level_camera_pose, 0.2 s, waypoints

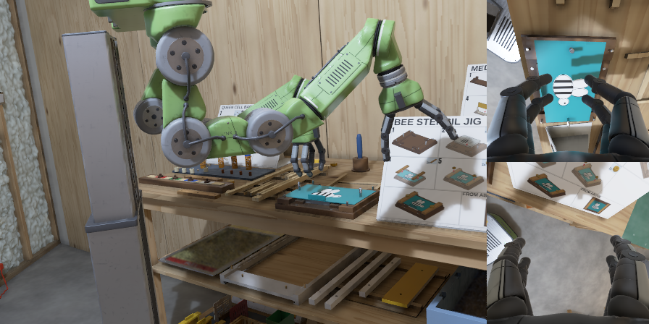R 373 215 1065, 34 94 6, 90 -30 -32, 126, tips 18 -74 147, 18 74 147, -18 74 147, -18 -74 147. L 177 349 1474, 8 100 3, 63 -7 77, 49, tips 18 33 147, 18 -32 147, -18 -32 147, -18 32 147. Base. Camera 461, -2 20 98, 100 10 0
R593554516534594506590470468126t500500500i500500500m500500500r500500500 L544587619508600503563493577049t500500500i500500500m500500500r500500500 B500500500

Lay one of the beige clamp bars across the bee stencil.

R593554516534594505589470467126 L540587632501600502563498577050i500499500m500499500r500501500 B500501500
